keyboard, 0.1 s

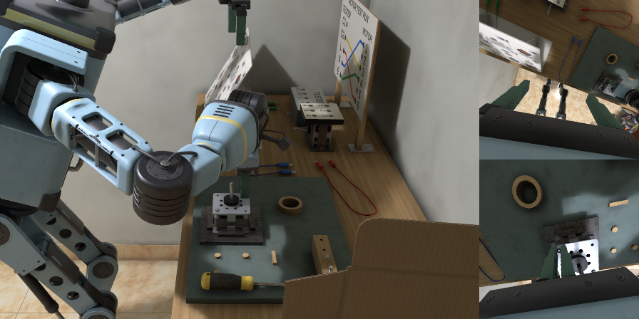R 29 637 1007, 1 100 1, 7 1 -100, 8. L 1 358 1318, 0 100 0, 19 0 -98, 110. Base. Camera 734, 1 48 88, 100 -3 0

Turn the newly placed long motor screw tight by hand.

R> f1 e2 x8
